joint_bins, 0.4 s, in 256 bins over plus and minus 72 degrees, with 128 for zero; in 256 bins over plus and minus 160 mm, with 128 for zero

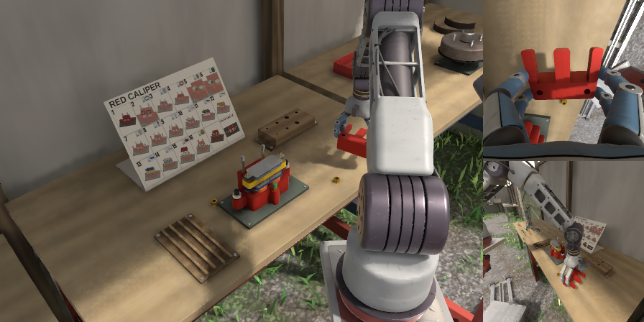R joints 98 58 80 0 42 118, 103 -659 919, 0 -1 -100, -81 58 0, 101, tips 18 -59 147, 18 58 147, -18 58 147, -18 -59 147. Torso joints 548. Base. Camera 420 529 1752, 4 -79 -61, -100 -1 -5

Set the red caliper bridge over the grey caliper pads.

120 119 140 128 126 64 174 128 128 128 128 128 128 128 128 128 128 128 128 128 128 128 128
